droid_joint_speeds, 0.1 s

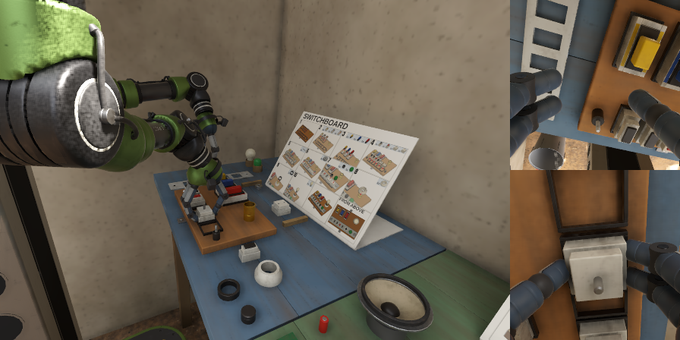R joints -56 -17 98 -36 -64 -108, 288 -10 860, -4 1 -100, -100 8 4, 37, tips 0 -26 144, 12 28 146, -12 28 146. L joints 10 -13 107 40 -95 90, 381 200 937, 0 0 -100, 11 -99 0, 51, tips 0 35 145, 12 -33 147, -12 -33 147. Torso joints 806. Base. Camera 73 -599 1226, 49 79 -36, 85 -52 3

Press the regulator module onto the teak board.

[0.00, -0.01, 0.02, 0.00, -0.01, 0.00, 0.81, 0.000, -0.110, 0.040, 0.000, 0.096, 0.026, 0.000, 0.096, 0.026, 0.00, -0.01, 0.00, 0.00, 0.00, 0.00, 0.59, 0.000, 0.000, 0.000, 0.000, 0.000, 0.000, 0.000, 0.000, 0.000, 0.001, 0.000, 0.000, 0.00]
